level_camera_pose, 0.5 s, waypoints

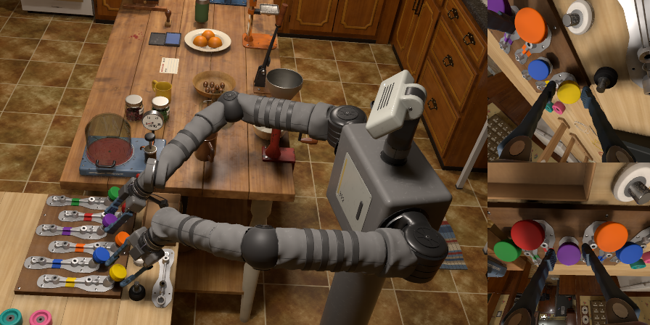R -298 1324 1239, -57 82 -1, 17 11 -98, 56. L -241 1325 1044, -58 82 -1, 66 46 -60, 55. Camera 1346, 6 65 76, 100 -9 0
R425831560443582499517511402056 L440831511442582499566546440055

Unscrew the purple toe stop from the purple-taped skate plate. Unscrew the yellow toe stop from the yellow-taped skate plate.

R426831560442582499426447458056 L440831511442582500467477408055
